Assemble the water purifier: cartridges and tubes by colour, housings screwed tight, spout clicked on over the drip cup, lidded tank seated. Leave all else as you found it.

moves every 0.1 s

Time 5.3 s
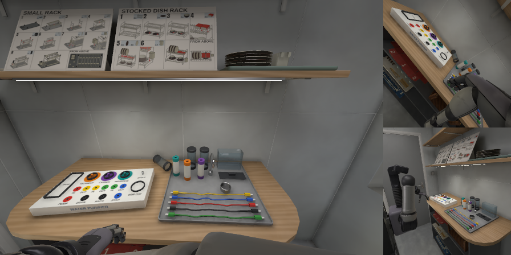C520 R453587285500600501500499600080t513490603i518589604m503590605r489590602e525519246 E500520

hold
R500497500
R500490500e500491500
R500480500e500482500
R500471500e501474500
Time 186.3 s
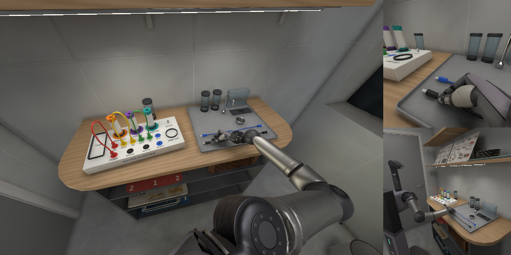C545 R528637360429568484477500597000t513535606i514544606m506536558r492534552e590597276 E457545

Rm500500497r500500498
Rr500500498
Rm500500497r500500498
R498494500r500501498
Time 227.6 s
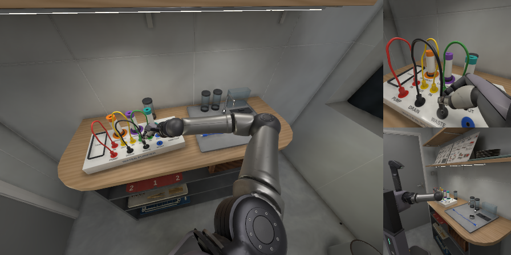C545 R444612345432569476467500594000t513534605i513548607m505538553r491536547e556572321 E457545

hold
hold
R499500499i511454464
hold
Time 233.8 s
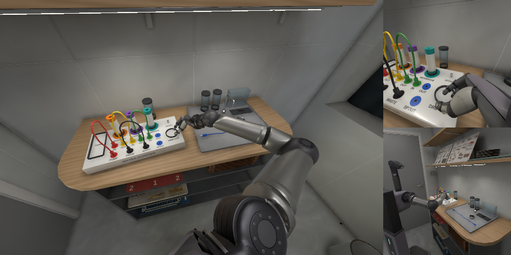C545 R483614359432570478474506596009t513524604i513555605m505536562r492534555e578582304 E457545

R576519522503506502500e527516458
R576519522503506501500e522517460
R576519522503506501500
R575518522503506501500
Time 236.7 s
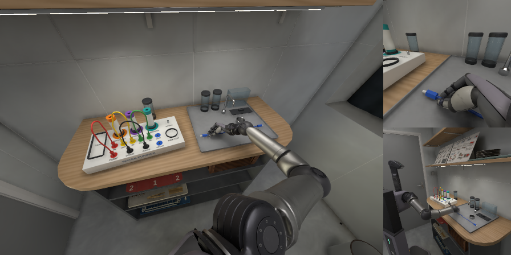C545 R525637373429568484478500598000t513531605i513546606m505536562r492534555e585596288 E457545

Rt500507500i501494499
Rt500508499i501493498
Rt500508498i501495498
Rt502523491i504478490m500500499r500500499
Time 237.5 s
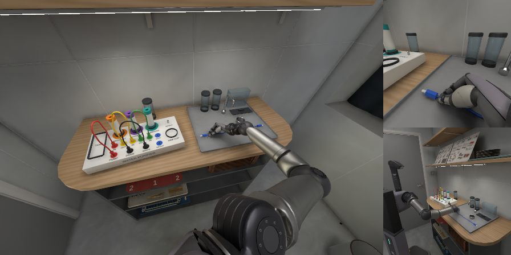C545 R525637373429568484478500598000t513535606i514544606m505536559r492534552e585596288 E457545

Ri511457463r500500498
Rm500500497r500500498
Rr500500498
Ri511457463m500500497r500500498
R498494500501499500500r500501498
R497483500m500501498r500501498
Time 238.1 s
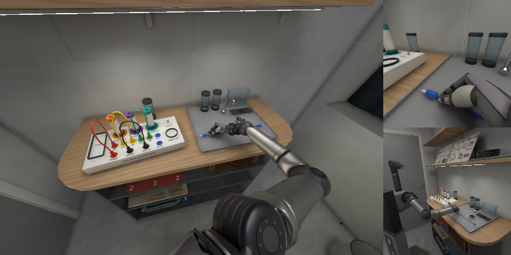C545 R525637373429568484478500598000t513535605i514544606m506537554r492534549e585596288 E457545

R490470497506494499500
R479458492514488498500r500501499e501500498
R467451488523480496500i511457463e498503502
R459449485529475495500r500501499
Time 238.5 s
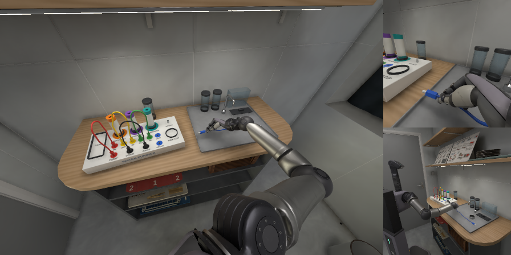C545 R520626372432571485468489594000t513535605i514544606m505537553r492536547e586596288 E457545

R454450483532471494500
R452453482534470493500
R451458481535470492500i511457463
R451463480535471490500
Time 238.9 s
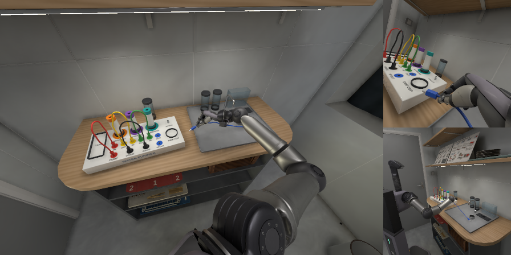C545 R506611367441581492439463570000t513535605i514544606m505538553r492536547e584595292 E457545

R450469479535473489500
R450475479536475487500
R450481479536476485500i511457463
R451486479537478484500
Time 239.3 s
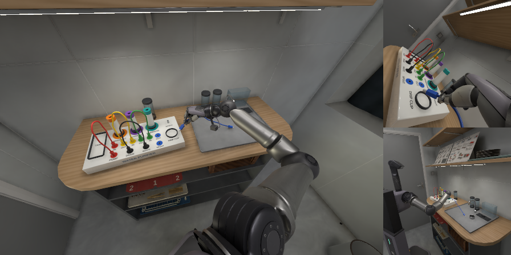C545 R491603361453588510418453531000t513535605i514544606m505538553r492536547e581590299 E457545

R451492479537479482500
R452497479538480482500
R452502478538482481500
R453507478538483480500i511457463
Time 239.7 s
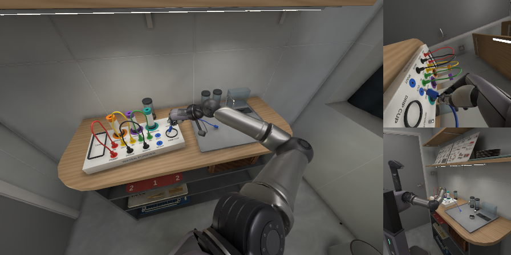C545 R476601356466586538406466493000t513535605i514544606m505538553r492536547e576582307 E457545

R455514479537485480500
R459523481535487482500
R467528484528489486500
R478529489519492491500
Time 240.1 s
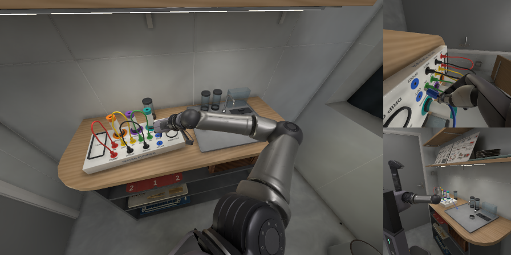C545 R463607351475572564405493471000t513535605i514544606m505538553r492536547e568573314 E457545

R488523494510496495500
R495515497
hold
Ri511457463
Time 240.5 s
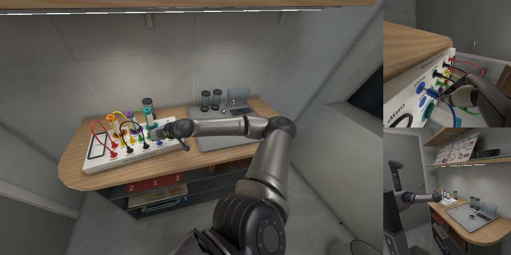C545 R460613350476567570406500467000t513535605i514544606m505538553r492536547e565572317 E457545

hold
hold
hold
hold
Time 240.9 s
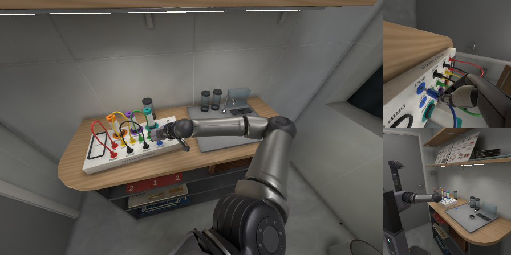C545 R460613350476568570406500467000t513535605i514544606m505538553r492536547e565572317 E457545

hold
R501501498
R503503497
R503504497i511457463
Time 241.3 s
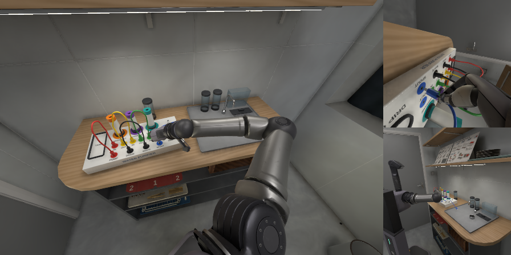C545 R460613349476568570406500467000t513535605i514544606m505538553r492536547e565572316 E457545

R502504498
R500504499
R499504499
R496504499
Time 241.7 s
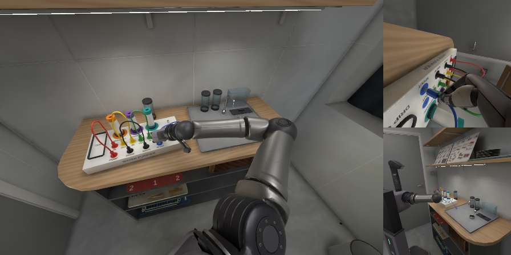C545 R461615349476568570406500467000t513535605i514544606m505538553r492536547e565572316 E457545

R494504498
hold
hold
hold
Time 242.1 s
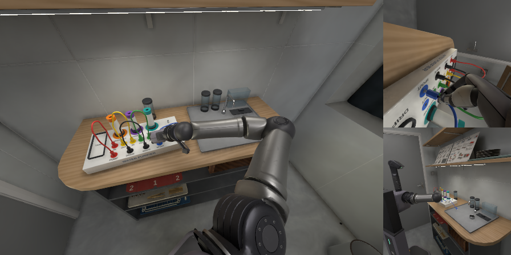C545 R460615349476567570406500467000t513535605i514544606m505538553r492536547e564572317 E457545

Ri511457464
hold
hold
R498501501t506541474i510461471
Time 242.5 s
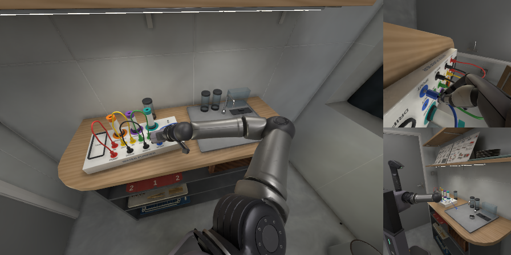C545 R460615349476567570406500467000t513535605i514544606m505538553r492536547e564572317 E457545

R498501502t504536480i508465478
Rt504532484i507469482
R499502501t503530486i506471484
R499505500t502528488i505474486
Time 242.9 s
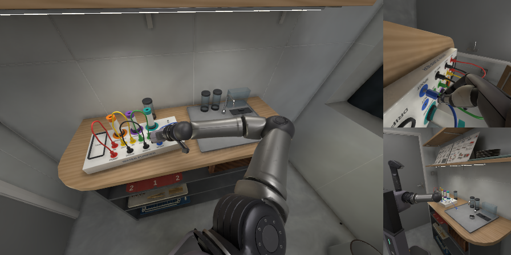C545 R459615349476567570406500467000t513535606i514544606m505537553r492536547e564571317 E457545

R499509500t502526489i505475487
R499513500t502525489i505476488
R500516500500500499500t502524490i505477489
R500516501t502523490
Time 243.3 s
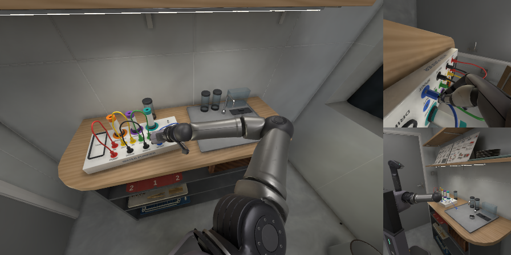C545 R459617350475567570406500467000t513535606i514544606m505537553r492536547e563572318 E457545

R501517501i504478489
R501517501t502522491
Ri504478490
hold
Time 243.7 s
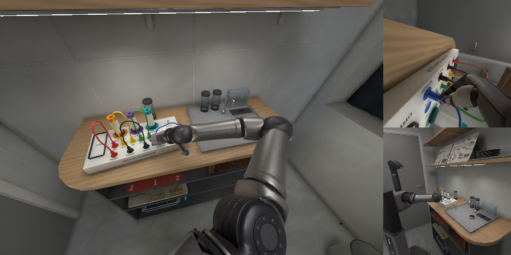C545 R459619350474565571406500466000t508537605i514543605m505538553r492536547e563572319 E457545

Rt506520492
hold
hold
R499503502
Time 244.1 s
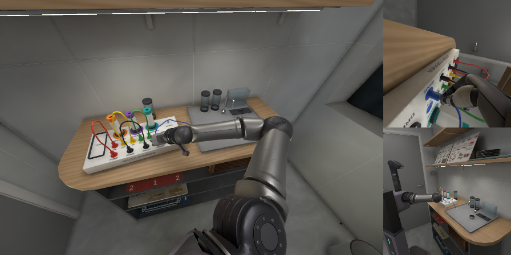C545 R459619350475566571406500467000t507538604i515538604m505538553r492536547e563572319 E457545

R499498502
R499496502
Ri503485492
hold
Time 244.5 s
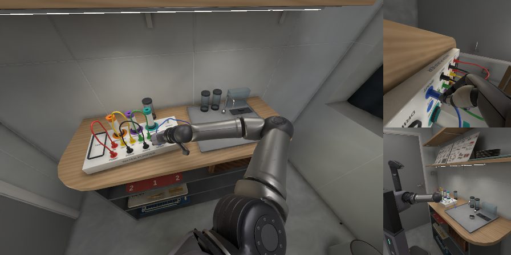C545 R460619349476567570406500467000t507539604i515537603m505538553r492536547e563572317 E457545

hold
hold
hold
hold
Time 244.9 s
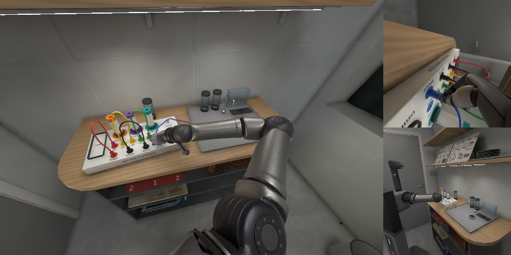C545 R460619349476568570406501467000t507538604i515536603m505538553r492536547e563572318 E457545

hold
hold
hold
hold
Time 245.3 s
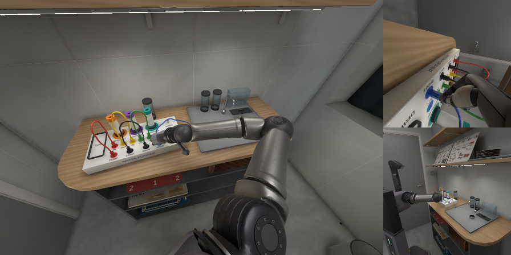C545 R460619349476568570406501467000t507538604i515536603m505538553r492536547e563572318 E457545

hold
hold
hold
hold
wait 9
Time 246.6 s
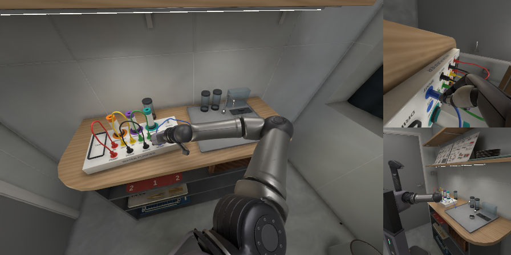C545 R460619349476568570406501467000t507538604i515536603m505538553r492536547e563572318 E457545

hold
hold
hold
hold
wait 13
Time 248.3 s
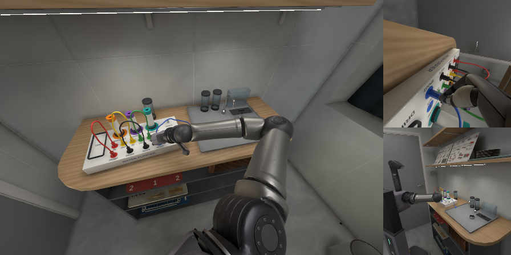C545 R460619349476568570406501467000t507538604i515536603m505538553r492536547e563572318 E457545

hold
hold
hold
hold
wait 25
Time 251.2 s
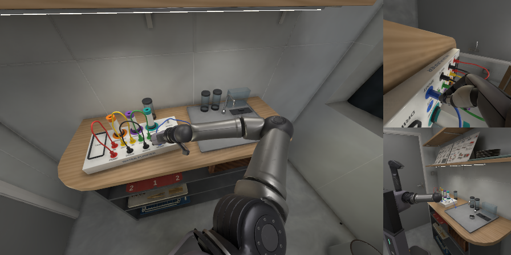C545 R460619349476568570406501467000t507538604i515536603m505538553r492536547e563572318 E457545

hold
hold
hold
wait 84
R498497500t507513496i502492496m500500501r500500501
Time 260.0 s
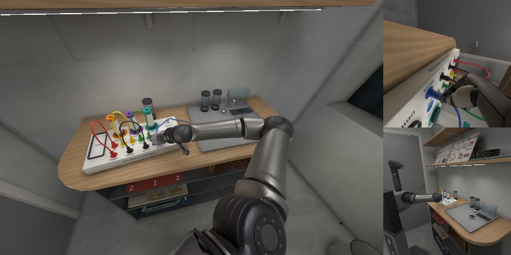C545 R460619349476568570406501467000t507538604i515536603m505538553r492536547e563572318 E457545

R498496499t506500499i499505500m500500502r500499504
R498494498t506488500i498516502m500498506r500498508
R500490494t506486500i498517502m500499506
R504486489499501501500t507485500
